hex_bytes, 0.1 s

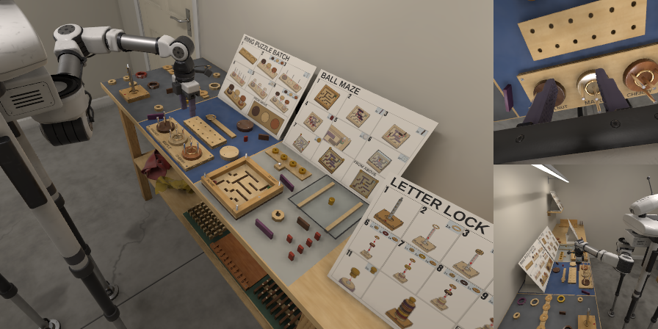R -193 583 963, 0 100 0, 62 0 -78, 52. Base. Camera 696, 3 66 75, 100 -4 0

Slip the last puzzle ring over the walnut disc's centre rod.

9097A8805800800800869800800800
